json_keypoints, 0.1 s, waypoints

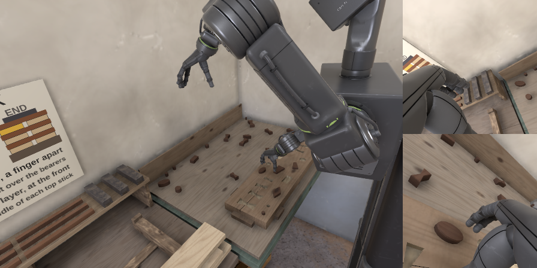R 311 -305 98, 4 -2 -100, 83 -55 4, 64, tips 13 1 104, 20 77 105, 5 78 105, -8 34 55, -18 33 50. L 485 5 609, 0 0 -100, -100 0 0, 81, tips 13 10 103, 18 -89 104, 3 -90 105, -11 -90 102, -24 -88 86. Base. Camera 124 681 837, 42 -77 -47, -90 -42 -11
{"right": {"points": [306.4, -302.5, 217.5, 275.7, -281.6, 95.8, 345.8, -327.9, 99.3], "thumb": [13.1, 1.0, 104.5], "index": [20.4, 77.4, 105.4], "middle": [5.1, 78.0, 105.4], "ring": [-8.3, 33.9, 55.5], "little": [-18.3, 32.9, 50.0]}, "left": {"points": [484.8, 4.8, 728.7, 434.3, 4.9, 608.8, 534.9, 5.1, 608.6], "thumb": [12.7, 10.3, 103.3], "index": [17.7, -89.0, 104.3], "middle": [3.3, -89.5, 105.2], "ring": [-10.5, -90.1, 102.1], "little": [-23.7, -87.9, 85.7]}, "base": [0.0, 0.0, 0.000]}

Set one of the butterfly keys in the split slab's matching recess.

{"right": {"points": [328.1, -380.6, 217.9, 303.0, -351.7, 96.8, 357.5, -414.1, 99.0], "thumb": [13.4, 1.1, 104.5], "index": [20.3, 77.1, 105.4], "middle": [4.8, 77.5, 105.3], "ring": [-8.3, 33.9, 54.7], "little": [-18.2, 32.9, 50.1]}, "left": {"points": [485.0, 4.4, 727.7, 434.6, 4.5, 607.8, 535.2, 4.6, 607.6]}, "base": [-0.1, 0.0, -0.001]}
